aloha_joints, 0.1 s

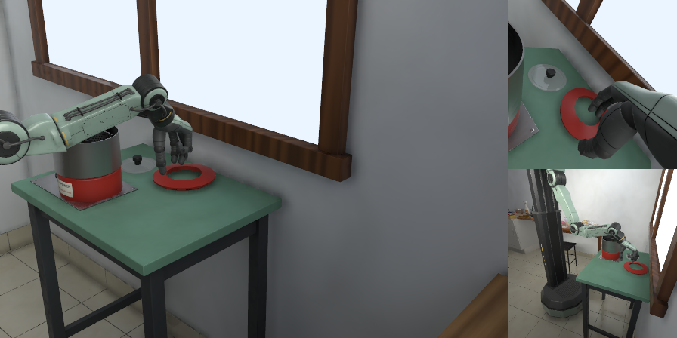R joints 1 24 81 22 -76 -36, 703 81 79, -1 0 -100, 81 59 -1, 62, tips 20 16 149, 31 97 150, 8 97 150, -13 48 80. Torso joints 667. Base. Camera 123 -1232 665, 50 77 -39, 84 -54 1
[0.013, 0.419, 1.422, 0.381, -1.331, -0.637, 0.54, 0.020, 0.016, 0.149, 0.031, 0.097, 0.150, 0.008, 0.097, 0.150, -0.013, 0.048, 0.080, 0.667, 0.000, 0.000, 0.000]

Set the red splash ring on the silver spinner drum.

[0.023, 0.429, 1.334, 0.413, -1.268, -0.708, 0.54, 0.019, 0.016, 0.149, 0.031, 0.096, 0.150, 0.008, 0.096, 0.150, -0.013, 0.048, 0.079, 0.667, 0.000, 0.000, 0.000]
